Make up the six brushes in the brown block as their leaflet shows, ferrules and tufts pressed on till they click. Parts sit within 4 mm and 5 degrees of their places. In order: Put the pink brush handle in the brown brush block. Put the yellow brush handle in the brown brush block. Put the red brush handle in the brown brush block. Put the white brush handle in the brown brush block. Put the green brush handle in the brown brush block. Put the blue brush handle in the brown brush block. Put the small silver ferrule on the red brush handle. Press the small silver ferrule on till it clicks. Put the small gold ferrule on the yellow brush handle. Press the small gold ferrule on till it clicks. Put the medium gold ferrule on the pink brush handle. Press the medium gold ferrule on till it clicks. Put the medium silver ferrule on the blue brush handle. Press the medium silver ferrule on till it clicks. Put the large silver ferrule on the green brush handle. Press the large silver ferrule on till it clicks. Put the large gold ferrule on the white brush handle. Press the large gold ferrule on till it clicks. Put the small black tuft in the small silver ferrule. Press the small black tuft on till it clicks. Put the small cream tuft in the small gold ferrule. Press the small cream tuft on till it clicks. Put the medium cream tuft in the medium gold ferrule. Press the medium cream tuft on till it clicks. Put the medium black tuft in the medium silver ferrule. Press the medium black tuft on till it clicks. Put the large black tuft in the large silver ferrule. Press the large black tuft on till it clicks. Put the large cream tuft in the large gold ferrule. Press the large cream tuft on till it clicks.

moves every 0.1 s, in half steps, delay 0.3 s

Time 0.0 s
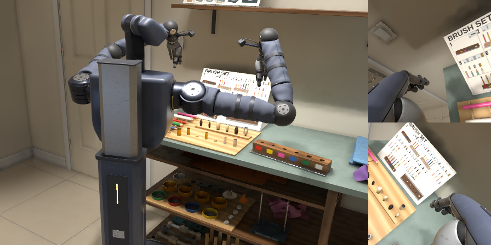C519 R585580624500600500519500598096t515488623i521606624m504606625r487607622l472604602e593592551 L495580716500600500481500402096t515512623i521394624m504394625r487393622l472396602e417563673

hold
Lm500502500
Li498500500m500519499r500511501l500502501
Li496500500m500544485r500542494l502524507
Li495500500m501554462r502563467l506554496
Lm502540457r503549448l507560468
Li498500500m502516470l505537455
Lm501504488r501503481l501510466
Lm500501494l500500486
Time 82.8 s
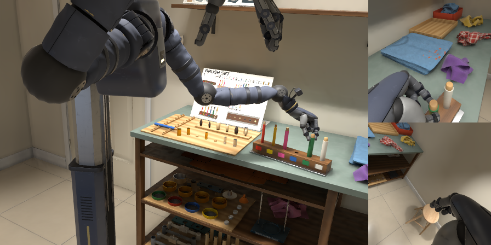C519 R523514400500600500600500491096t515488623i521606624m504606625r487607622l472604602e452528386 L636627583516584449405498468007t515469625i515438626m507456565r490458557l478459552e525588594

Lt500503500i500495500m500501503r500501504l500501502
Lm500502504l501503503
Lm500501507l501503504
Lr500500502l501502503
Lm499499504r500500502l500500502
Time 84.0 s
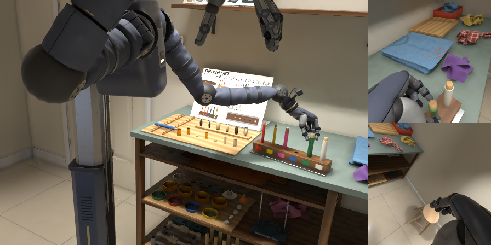C519 R523514400500600500600500491096t515488623i521606624m504606625r487607622l472604602e452528386 L636627583515585449405498468015t515474625i515431626m506457574r490459565l478461559e525588594

L498488506
L496474512t500502500
L495458520
L489448526t500499500i500501500
L467446531502500500500t500499500
L441454536504498502500
L421470545506496506500i500500499
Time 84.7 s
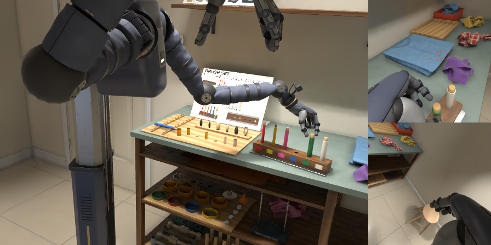C519 R523514400500600500600500491096t515488623i521606624m504606625r487607622l472604602e452528386 L635622585515585449405498468018t515476625i515430626m506457574r490459566l478461559e525588595

L410488551510492510500e435528528
L406500553512490512500e431526526
L406508553514490514500e429520528
L406510553516490513500e429514528
L406512553516490513500
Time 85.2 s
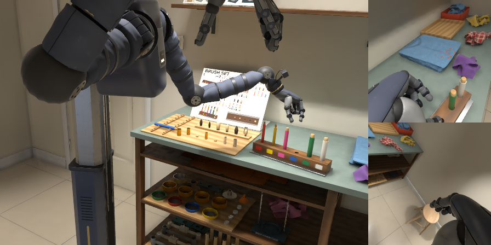C519 R523514400500600500600500491096t515488623i521606624m504606625r487607622l472604602e452528386 L619612596514588455407497464016t515475625i516431625m506457574r490459566l478461559e513593603

L406514553517488515500
L406516553519488515500
L406516553519488515500
L406516553521486517500
L408518551521486517500
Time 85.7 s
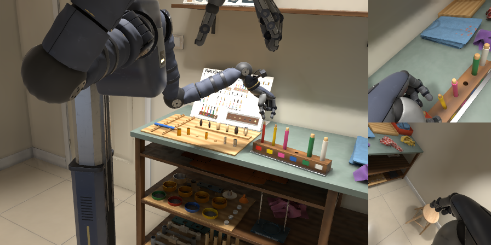C519 R523514400500600500600500491096t515488623i521606624m504606625r487607622l472604602e452528386 L593614611508595469412492453017t515475625i516431625m506457575r490459566l478461559e493597610

L408520551521486517500
L408520553521486517500
L408520553521486517500
L408522553521486517500
L408522551521486517500
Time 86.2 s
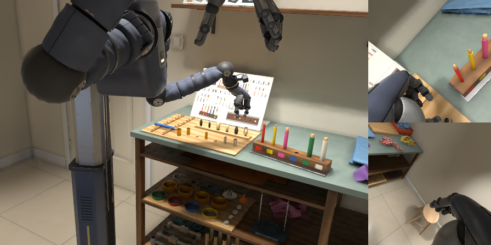C519 R523514400500600500600500491096t515488623i521606624m504606625r487607622l472604602e452528386 L564619627495599490421490439017t515475625i516431625m506457575r490459566l478461559e469596615

L410522551519486515500
L410524551519486515500
L410524551521486515500
L410524551519488515500e438474494
L410526551519488515500e440472494
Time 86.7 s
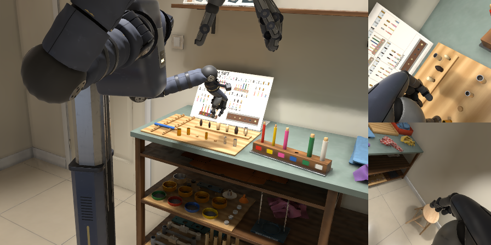C519 R523514400500600500600500491096t515488623i521606624m504606625r487607622l472604602e452528386 L541625641482598505430491429017t515475625i516431625m506457575r490459566l478461559e454593615

L410530551518488513500e444474488
L412532551516488511500e447476484
L414534551514490512500
L420536547512492512500
L429540540510492510500
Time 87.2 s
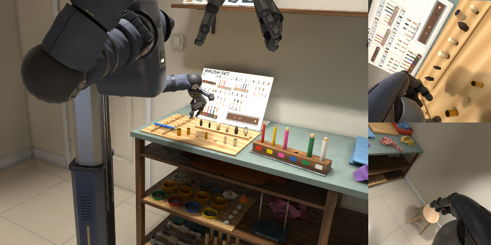C519 R523514400500600500600500491096t515488623i521606624m504606625r487607622l472604602e452528386 L516631655468593518441495420017t515475625i516431625m506457575r490459566l478461559e437586612

L449542528508494506500
L469538517506496504500
L486522508
hold
hold
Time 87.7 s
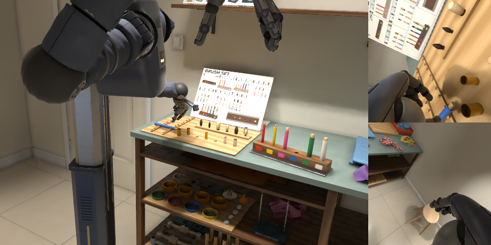C519 R523514400500600500600500491096t515488623i521606624m504606625r487607622l472604602e452528386 L496642667458587525447499415017t515475625i516431625m506457575r490459566l478461559e428582608

hold
L500502500
L500510498t500498499
L502522498t500494499i500504500m500500498r500500499l501500499
L502530498t500497500i500502500m500499500r500501500l501500500e508506500
L502530498
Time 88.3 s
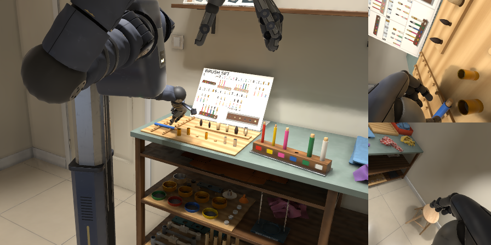C519 R523514400500600500600500491096t515488623i521606624m504606625r487607622l472604602e452528386 L494645668457587526448500415017t515475625i516431625m506457575r490459566l478461559e428583606

L500524500t500496499i500504499m500500498r500500498l500500498
L500516500t500499500i500501500m500501500r500500501l500500501
L500508500t500496499i500504499m500500499r500500499l500500499
Lm500500497r500499498l500499498
Lt500501500i500499500m500500501r500500501l500500501
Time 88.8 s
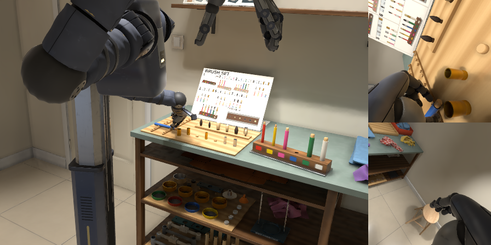C519 R523514400500600500600500491096t515488623i521606624m504606625r487607622l472604602e452528386 L494651668457587526448500415011t515471624i516434625m506456574r490460565l479461559e430584606

Lt500499500i500501500m500500501r500500499l501500500
Lt500499501i500501501m500500503r500500502l500501502
hold
Lt500498501i500502501l500500501
Lt500496500i500504500
Lt500496500i500505500
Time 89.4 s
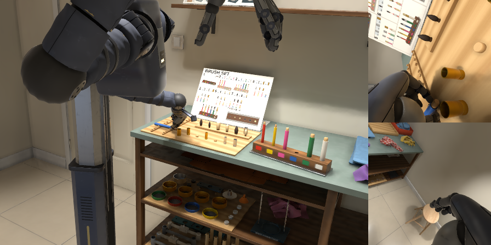C519 R523514400500600500600500491096t515488623i521606624m504606625r487607622l472604602e452528386 L494652667457587526448500415006t515468624i516436625m506457573r490460565l479461559e430584606

Lt500499500i500502500
Lt500495498i500506498m500500499r500500499l500500499
L500498500i501506498m500500497r500500497l501500497
L498488500t500493498i501507498
L498474500m500500497r500500497l501500497
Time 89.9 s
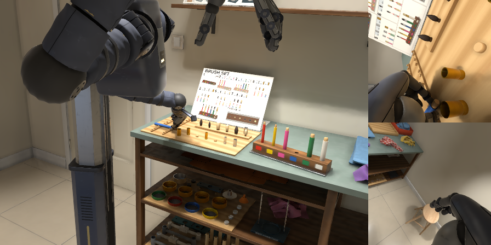C519 R523514400500600500600500491096t515488623i521606624m504606625r487607622l472604602e452528386 L494652667457587526448500415003t515466625i516438626m506457574r490460566l479461560e430584606

L500456500m500500497r500500497
L500446500m500500497l500499498
L500464500
L500488500m500500498r500499499l500499499
hold
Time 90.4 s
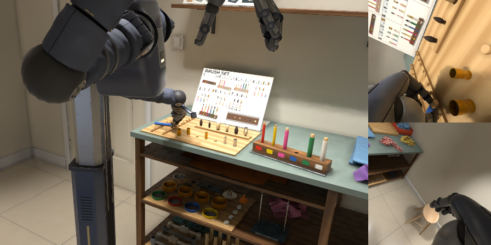C519 R523514400500600500600500491096t515488623i521606624m504606625r487607622l472604602e452528386 L494647667457587526448500415003t515465624i516439626m506456570r490460562l479461556e429583606

hold
L513486474
L526472445496502496500e500504490
L539468425490504492500e500506488
L547470416486506488500e505512484
